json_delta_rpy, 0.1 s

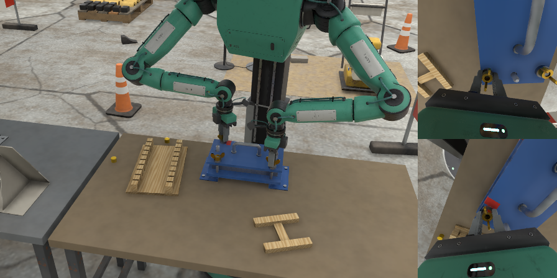R 269 -60 971, 0 0 -100, 56 83 0, 23. L 348 175 971, 0 0 -100, -100 -3 0, 23. Base. Camera 1626 507 1879, -77 -36 -53, -43 90 1

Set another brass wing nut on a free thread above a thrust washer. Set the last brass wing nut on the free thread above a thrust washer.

{"right": {"position": {"x": 0.0, "y": 0.0, "z": -1.0}, "rotation": {"roll": 0.0, "pitch": 0.0, "yaw": -5.5}, "grip": 0.00}, "left": {"grip": 0.00}}
